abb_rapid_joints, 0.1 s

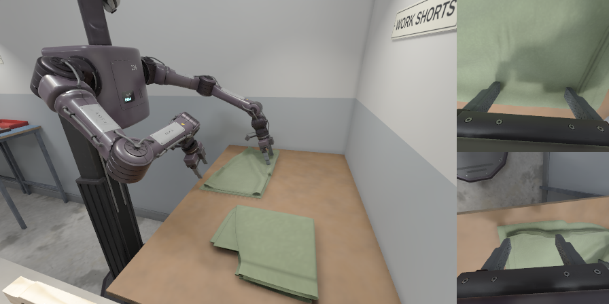R joints 50 20 -83 108 -65 -44 162, 348 84 81, 20 35 -92, 6 93 37, 75. L joints 69 37 -95 47 -48 0 91, 654 351 21, 31 -5 -95, 16 99 0, 110. Torso joints 830. Base. Camera 624 -735 538, -17 90 -40, 99 17 -4
T_ROB_R: MoveAbsJ [50.1,20.4,-82.5,107.9,-64.6,-44.5,162.3], vmax, fine, tool0;
T_ROB_R: g_MoveTo 74.7;
T_ROB_L: MoveAbsJ [69.1,37.4,-94.9,46.7,-47.6,-0.4,90.8], vmax, fine, tool0;
T_ROB_L: g_MoveTo 109.7;
Set_torso [830.2];
Set_base [0.0,0.0,0.0];

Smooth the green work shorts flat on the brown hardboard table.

T_ROB_L: MoveAbsJ [69.2,37.4,-94.9,46.7,-47.6,-0.3,90.7], vmax, fine, tool0;
T_ROB_L: g_MoveTo 110.0;
Set_base [-0.1,0.0,0.0];
